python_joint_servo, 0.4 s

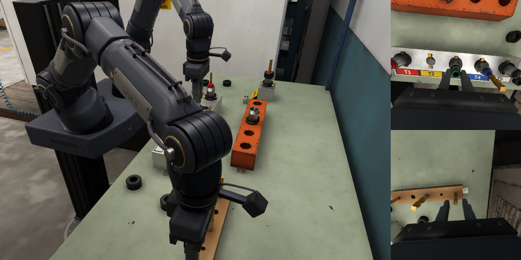R joints 15 49 -27 50 3 74 -32, 561 -498 951, -1 0 -100, 1 -100 0, 31. L joints -37 34 -3 100 -18 59 46, 402 0 994, 0 0 -100, 1 -100 0, 24. Torso joints 528. Base. Camera 648 -771 1369, -26 81 -53, 95 32 1
right.servo_j([0.260, 0.853, -0.466, 0.875, 0.047, 1.285, -0.563])
right.gripper.move(0.031)
left.servo_j([-0.644, 0.597, -0.049, 1.746, -0.309, 1.024, 0.797])
left.gripper.move(0.024)
torso.move(0.528)
base.move(0.000, 0.000, 0.000)

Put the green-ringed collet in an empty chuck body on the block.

right.servo_j([0.283, 0.899, -0.453, 0.913, 0.054, 1.198, -0.566])
left.servo_j([-0.638, 0.624, -0.055, 1.769, -0.316, 0.972, 0.804])
left.gripper.move(0.001)
